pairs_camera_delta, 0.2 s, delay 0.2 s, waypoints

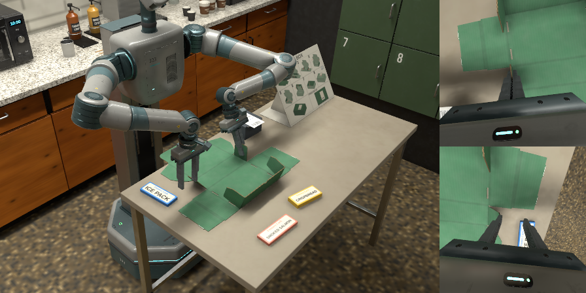R -121 133 1683, -4 84 54, -68 38 -63, 59. L 98 25 1917, 27 90 33, -67 43 -60, 2. Base. Camera 1155, 1 -82 -57

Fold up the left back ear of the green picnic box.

R: position x=-34 y=+73 z=+8 rotation rx=+0.1 ry=-0.5 rz=-0.4 grip=+1 | L: position x=-3 y=+1 z=-1 rotation rx=-0.5 ry=-0.2 rz=+0.5 grip=-2 | base forward=+0 left=+0 turn_left=+0.0
